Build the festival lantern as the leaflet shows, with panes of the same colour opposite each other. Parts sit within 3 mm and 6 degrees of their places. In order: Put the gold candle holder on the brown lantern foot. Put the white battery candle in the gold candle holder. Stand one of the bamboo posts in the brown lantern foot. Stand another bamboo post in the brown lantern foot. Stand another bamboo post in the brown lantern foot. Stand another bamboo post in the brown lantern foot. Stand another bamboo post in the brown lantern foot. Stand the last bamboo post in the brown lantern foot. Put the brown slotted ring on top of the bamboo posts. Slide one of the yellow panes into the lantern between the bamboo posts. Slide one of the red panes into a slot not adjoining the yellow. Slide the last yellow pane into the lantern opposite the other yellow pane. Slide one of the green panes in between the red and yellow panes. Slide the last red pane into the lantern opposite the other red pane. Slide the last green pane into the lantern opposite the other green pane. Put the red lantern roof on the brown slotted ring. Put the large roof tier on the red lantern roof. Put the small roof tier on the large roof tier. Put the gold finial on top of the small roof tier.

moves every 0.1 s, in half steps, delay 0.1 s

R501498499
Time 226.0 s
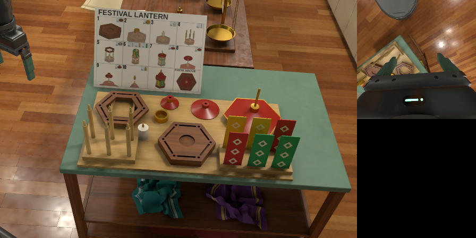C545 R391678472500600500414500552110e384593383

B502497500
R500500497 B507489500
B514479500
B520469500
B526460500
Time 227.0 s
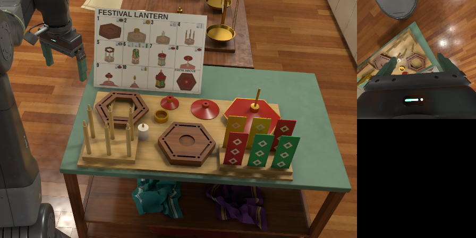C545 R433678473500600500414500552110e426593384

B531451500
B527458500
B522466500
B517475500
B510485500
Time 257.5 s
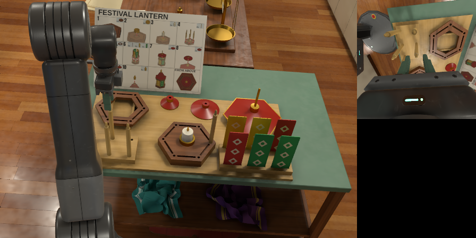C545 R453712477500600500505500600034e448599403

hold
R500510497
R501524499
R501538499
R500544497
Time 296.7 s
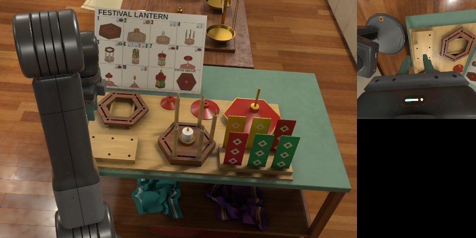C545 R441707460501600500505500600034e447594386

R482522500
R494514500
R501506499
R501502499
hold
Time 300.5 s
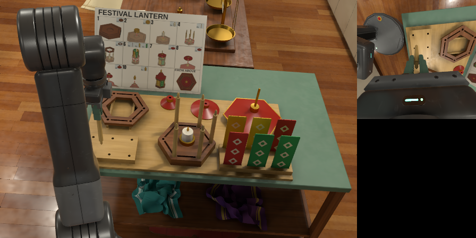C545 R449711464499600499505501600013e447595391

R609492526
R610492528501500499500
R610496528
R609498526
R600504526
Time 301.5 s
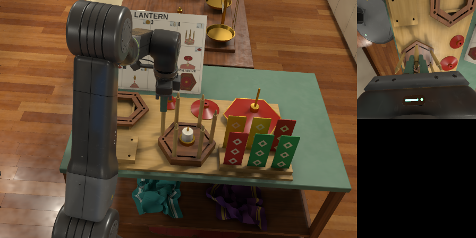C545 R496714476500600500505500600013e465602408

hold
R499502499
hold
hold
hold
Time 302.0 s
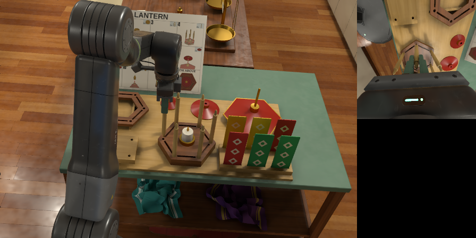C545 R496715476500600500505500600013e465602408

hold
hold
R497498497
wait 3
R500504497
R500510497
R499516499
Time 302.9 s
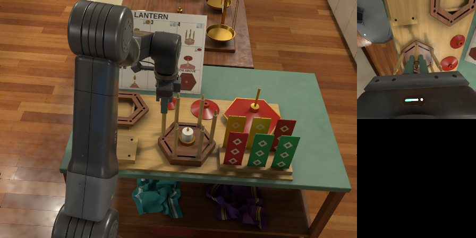C545 R496715476500600500505500600013e465602408

R497520497
R499524496
R500522497
R500518497
R499512499
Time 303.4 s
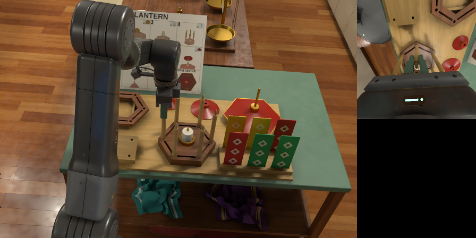C545 R495721476500600500505500600013e465603411

R499506499
hold
hold
R500502497500500500521
hold
hold
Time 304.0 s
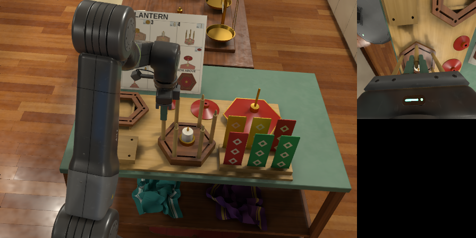C545 R495723476500600500505500600013e465604412

hold
hold
hold
hold
hold
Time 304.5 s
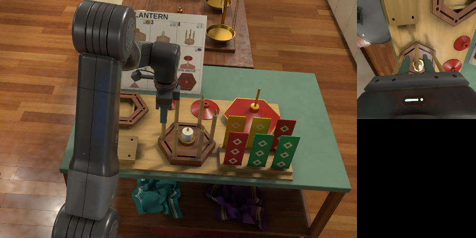C545 R495723476500600500505500600034e465604413

R499490499
R499478499
R500462497
R500452497
R499448499
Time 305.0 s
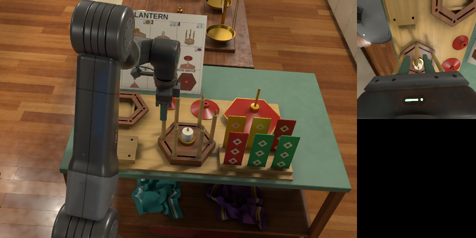C545 R495719476500600500505500600034e465603410

R496454501500500500522
R487468506
R475490511
R461516519
R449534527
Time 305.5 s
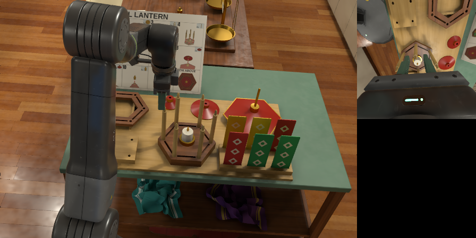C545 R493710478500600500505500600048e463601406

R437550535
R430556538
R428560540
R428562540
R430564538
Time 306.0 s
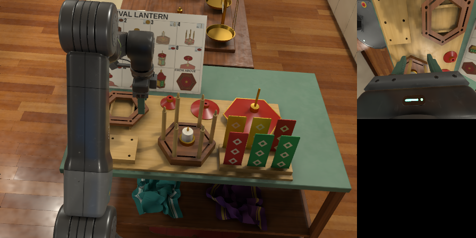C545 R476723487500600499505501600056e457606417

R431564537
R439562530
R450558525
R466548516
R480538510
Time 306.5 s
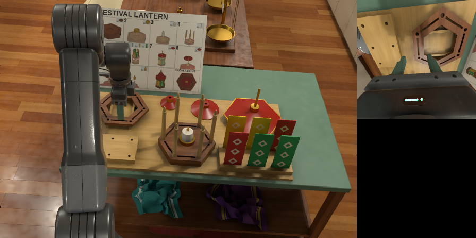C545 R459740497500600499505501600056e448617431

R491524502
R497512500
R500504497
R500502497
hold
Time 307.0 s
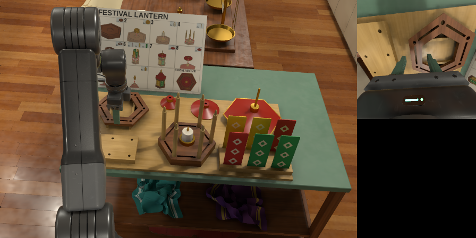C545 R456746498500600500505500600056e447620435

hold
hold
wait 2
R503496497
hold
hold
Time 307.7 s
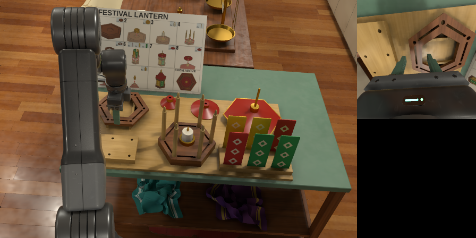C545 R456746498500600500505500600056e447620436

hold
R500512497
R502524496
R503530497
R503528497500500500460
R501520499500500500460
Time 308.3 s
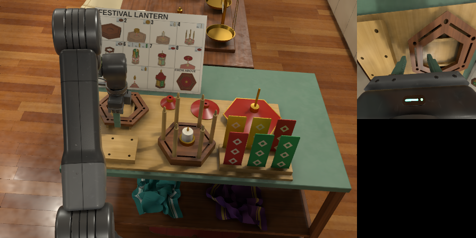C545 R457751498500600500505500600056e447623438

R500508497501500501460
R500502497501500501460
R500500497500500500490
R501500499500500500490
R501500499500500500490
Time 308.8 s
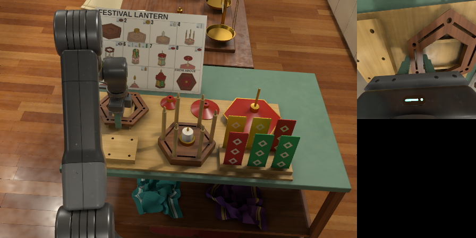C545 R457754498500600500505500600034e447624439

hold
R500500497
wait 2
R500488497
R500474497
R501448499
R501422499
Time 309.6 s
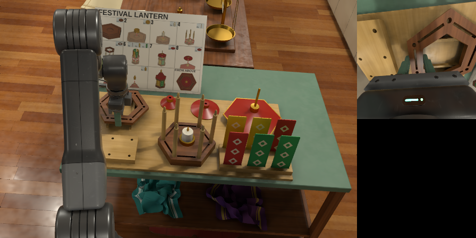C545 R457750498500600499505501600034e447623438

R501402499
R502392496
R509390492
R518394487
R536406474
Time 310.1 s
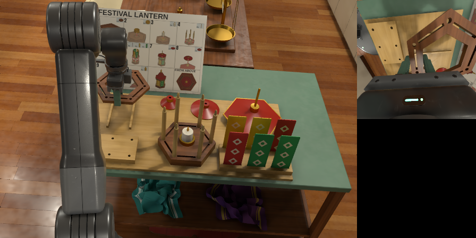C545 R458724497500600500505500600034e448611425

R553420461
R571442450
R581462441
R590476436
R593482433
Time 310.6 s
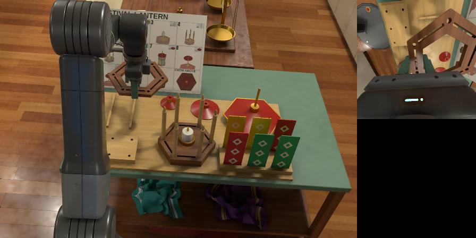C545 R475708486499600500505500600034e455602410

R593486433
R593486433
R592488435
R590490436
R584498441
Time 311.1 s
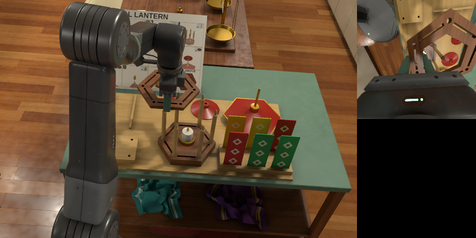C545 R502705467499600500505500600034e465597397

R574504448
R552512462
R533518476
R516518488
R506512495
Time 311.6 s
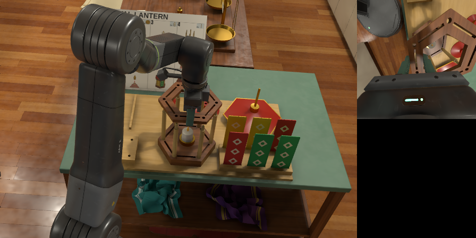C545 R515708458500600499505501600034e470597396

R499506499
hold
hold
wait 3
R497500500
hold
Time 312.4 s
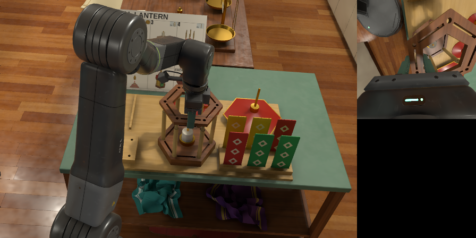C545 R515709458500600499505501600034e470598397

hold
hold
R499502499
R499508499
R499516499
R500520497
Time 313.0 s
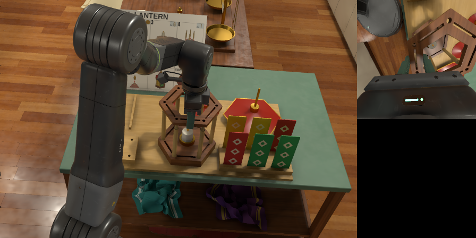C545 R515710458500600499505501600034e470598398

R500522497
R499522499
R500518500
R500512500
R499506499
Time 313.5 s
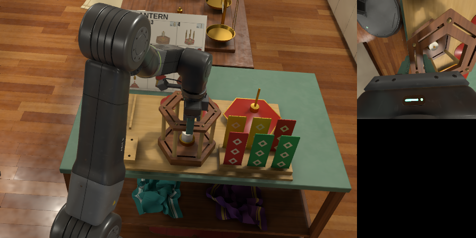C545 R515716458500600499505501600034e472600401

R497502497501502499500
hold
hold
R500502497500500500514
hold
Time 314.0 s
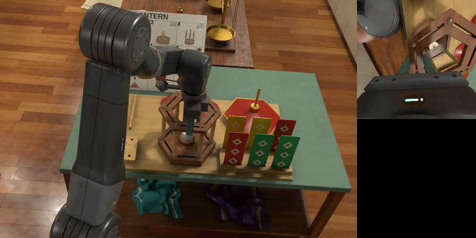C545 R515717458500600500505500600034e472600401

hold
R499502499
hold
hold
hold
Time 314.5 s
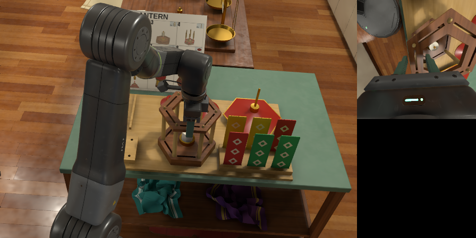C545 R515717458500600500505500600048e472600401

hold
R499490499
R499478499
R506460500
R514450504500500500486
R532448509
R550454514
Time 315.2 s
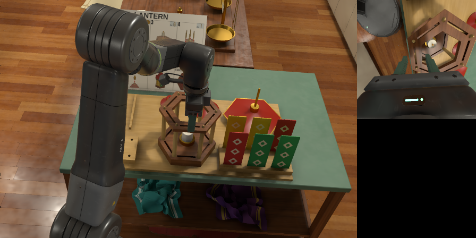C545 R516710459500600500505500600048e471598398

R570470521
R585486526
R593502530
R595512528
R585520526
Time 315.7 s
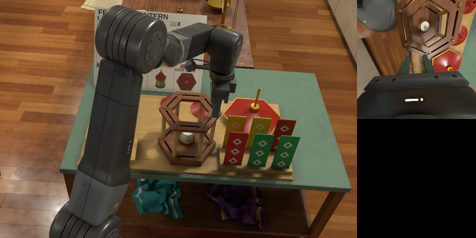C545 R535703465500600500505500600034e480603404

R572524521
R550528514
R531526507
R512518505
R503512500
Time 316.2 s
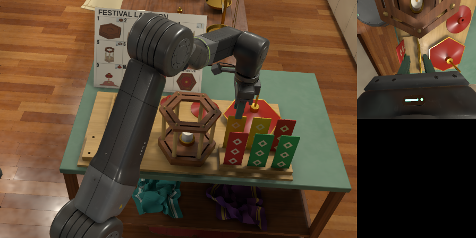C545 R552710470500600500505500600034e492611413

hold
hold
hold
R499510499
R499522499
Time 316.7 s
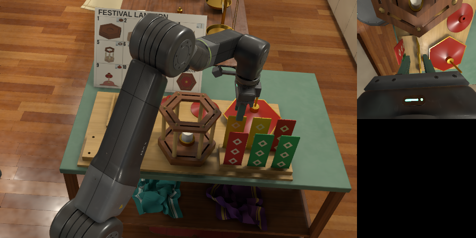C545 R553712471500600500505500600034e492612414

R499528501
R497526500500500500466
R499518499
R499508499
R499502499
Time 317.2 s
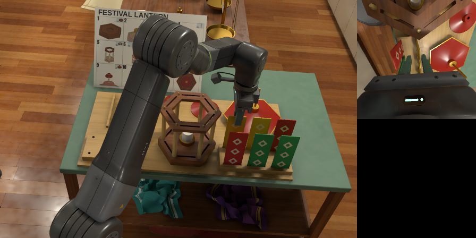C545 R553718471500600500505500600016e494614416

hold
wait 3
R499490499
R499476499
R499456499
R499438499
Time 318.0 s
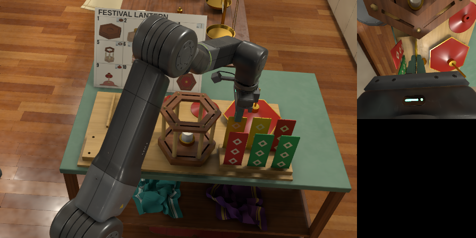C545 R553717471500600500505500600003e493613415

R499420499
R499406499
R499398499
R499392499
R497390497
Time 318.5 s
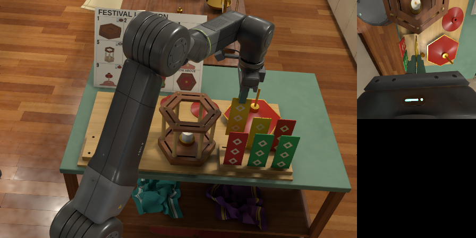C545 R553695471500600500505500600003e489608410

R496392496
R491400492
R482410486
R470432476
R458456468
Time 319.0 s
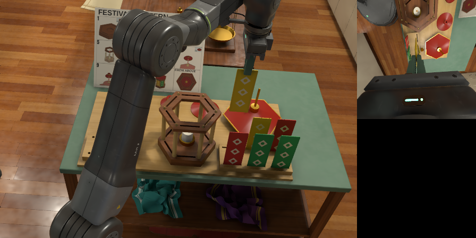C545 R551668469500600500505500600003e485604404

R441484464
R423502464
R408510469
R401514476
R405522483
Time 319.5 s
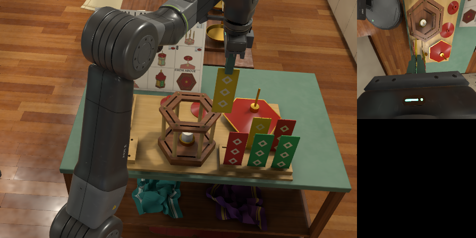C545 R534664461500600500505500600003e473597392

R416526489
R440528492
R463528495
R482522498
R493514498
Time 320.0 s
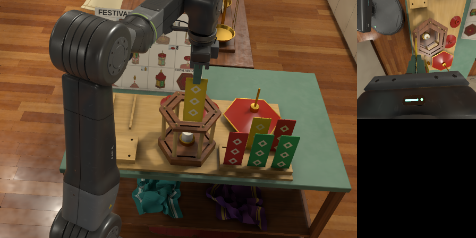C545 R516671458500600500505500600003e464593383

R499506499
hold
R499500499500498500500
hold
hold
